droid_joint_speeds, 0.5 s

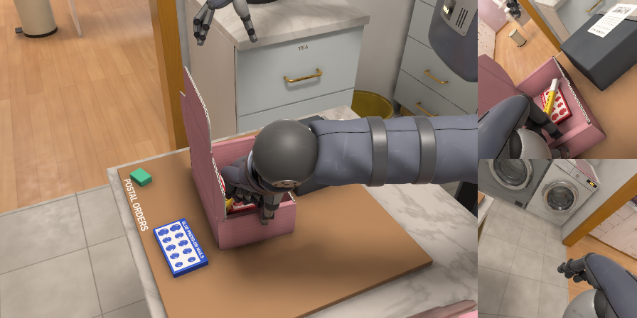R joints 81 27 -69 100 -130 93 -116, 592 -72 147, 0 0 -100, 100 0 0, 96, tips 15 -12 123, 21 106 124, 4 106 125, -13 107 122, -28 104 102. L joints 89 64 -92 70 126 -74 -74, 555 396 73, 0 1 -100, -27 96 1, 0, tips 15 -37 124, 16 -56 126, 6 -43 69, -10 -40 61, -21 -40 55. Torso joints 630. Base. Camera 607 882 574, -3 -78 -63, -100 5 -2

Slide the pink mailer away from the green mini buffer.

[0.00, 0.00, 0.00, 0.00, 0.00, 0.00, 0.00, 0.00, 0.000, 0.000, 0.000, 0.000, 0.000, 0.000, 0.000, 0.000, 0.000, 0.000, 0.000, 0.000, 0.000, 0.000, 0.000, -0.05, 0.35, 0.06, 0.12, -0.03, 0.04, 0.06, 1.00, 0.000, 0.000, 0.000, 0.000, 0.000, -0.002, 0.000, -0.001, -0.009, 0.000, -0.002, -0.005, -0.001, -0.001, -0.004, 0.000, 0.000, 0.000, 0.000]
